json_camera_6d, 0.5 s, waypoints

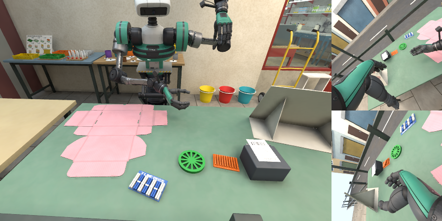R 113 -67 790, 99 6 -10, -10 88 -47, 52, tips 15 13 124, 21 80 125, 4 80 125, -13 80 121, -28 83 109. L 284 -384 829, 0 85 53, 0 -53 85, 96, tips 15 12 123, 21 -106 124, 4 -106 125, -13 -107 122, -28 -104 102. Base. Camera 1297, 1 -85 -53
{"right": {"position": [0.113, -0.067, 0.790], "rotation": [-0.058, -0.479, -0.876, -0.101, 0.876, -0.472], "gripper": 0.052, "thumb": [0.015, 0.013, 0.124], "index": [0.021, 0.080, 0.125], "middle": [0.004, 0.080, 0.125], "ring": [-0.013, 0.080, 0.121], "little": [-0.028, 0.083, 0.109]}, "left": {"position": [0.284, -0.384, 0.829], "rotation": [-1.000, 0.001, 0.004, 0.003, -0.530, 0.848], "gripper": 0.096, "thumb": [0.015, 0.012, 0.123], "index": [0.021, -0.106, 0.124], "middle": [0.004, -0.106, 0.125], "ring": [-0.013, -0.107, 0.122], "little": [-0.028, -0.104, 0.102]}, "base": [0.000, 0.000, 0.000]}

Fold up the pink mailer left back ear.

{"right": {"position": [0.113, -0.067, 0.790], "rotation": [-0.057, -0.479, -0.876, -0.101, 0.876, -0.472], "gripper": 0.052, "thumb": [0.015, 0.013, 0.124], "index": [0.021, 0.080, 0.125], "middle": [0.004, 0.080, 0.125], "ring": [-0.013, 0.080, 0.121], "little": [-0.028, 0.083, 0.109]}, "left": {"position": [0.285, -0.384, 0.829], "rotation": [-1.000, 0.000, 0.003, 0.003, -0.530, 0.848], "gripper": 0.096, "thumb": [0.015, 0.012, 0.123], "index": [0.021, -0.106, 0.124], "middle": [0.004, -0.106, 0.125], "ring": [-0.013, -0.107, 0.122], "little": [-0.028, -0.104, 0.102]}, "base": [-0.003, -0.118, 0.017]}
